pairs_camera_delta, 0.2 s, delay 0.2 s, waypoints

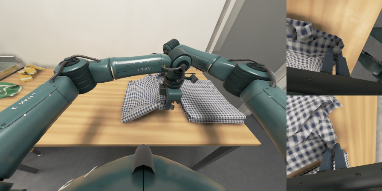R 131 -147 658, 0 36 93, 1 -93 36, 6. L 107 47 448, -1 73 68, 1 68 -73, 8. Base. Head 0 43. Camera 1278, 0 -73 -68

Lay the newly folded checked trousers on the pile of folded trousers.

R: position x=+1 y=-3 z=+1 rotation rx=+1.2 ry=+0.0 rz=+0.0 grip=-6 | L: position x=+1 y=+3 z=-3 rotation rx=-1.0 ry=-0.1 rz=+0.0 grip=-3 | base forward=+0 left=-68 turn_left=-0.1
